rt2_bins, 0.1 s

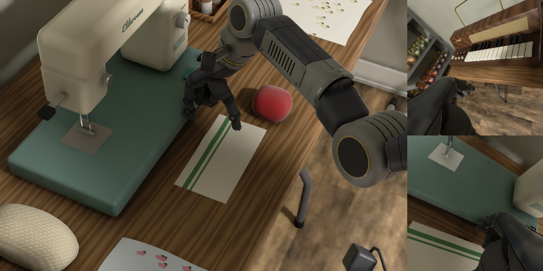R 270 -707 813, -11 31 -95, 56 -77 -31, 58, tips 14 -3 124, 15 98 125, 6 44 74, -10 40 66, -22 39 59. L 421 -83 983, 0 0 -100, -100 0 0, 96, tips 15 12 123, 21 -106 124, 4 -106 125, -13 -107 122, -28 -104 102. Camera 606 113 1680, -25 -65 -72, -94 33 3

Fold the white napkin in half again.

0 131 137 133 123 128 117 99 128 128 128 128 128 128 128 128 128 128 128 128 128 128 128 128 128 128 128 128 128 0 128 128 128 128 128 128 128 128 128 128 128 128 128 128 128
